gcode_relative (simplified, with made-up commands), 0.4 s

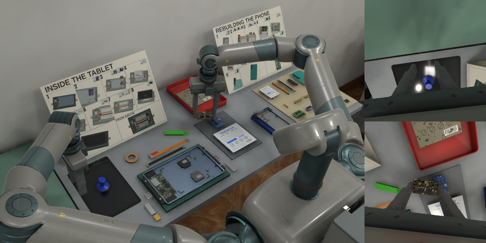R 636 -189 62, 0 0 -100, -46 -89 0, 67. L 581 373 70, 0 1 -100, 100 0 0, 50. Camera -208 574 1022, 59 -46 -66, -59 -81 3

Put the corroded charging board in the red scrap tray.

T1 G91 G1 X45.9 Y-35.5 Z-0.9 A0.2 B0.1 C15.8 S56.9
